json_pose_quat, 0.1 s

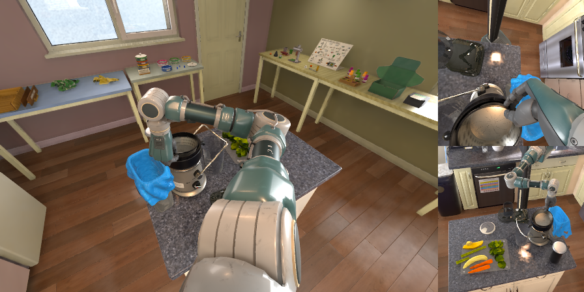R 358 -482 266, 11 -56 -82, -11 81 -57, 3, tips 14 35 125, 23 52 125, 6 55 124, -10 42 56, -22 42 51. Base. Head -74 42. Camera 75 -87 728, 20 -71 -68, -96 -28 0
{"arm": {"position": [0.358, -0.482, 0.266], "rotation": [0.037, -0.067, 0.951, -0.299], "gripper": 0.003, "thumb": [0.014, 0.035, 0.125], "index": [0.023, 0.052, 0.125], "middle": [0.006, 0.055, 0.124], "ring": [-0.010, 0.042, 0.056], "little": [-0.022, 0.042, 0.051]}, "base": [0.000, 0.000, 0.000], "head": [-1.292, 0.737]}

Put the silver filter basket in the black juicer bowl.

{"arm": {"position": [0.358, -0.482, 0.265], "gripper": 0.012, "thumb": [0.015, 0.031, 0.125], "index": [0.024, 0.061, 0.125], "middle": [0.006, 0.061, 0.125], "ring": [-0.010, 0.042, 0.057], "little": [-0.021, 0.041, 0.052]}}
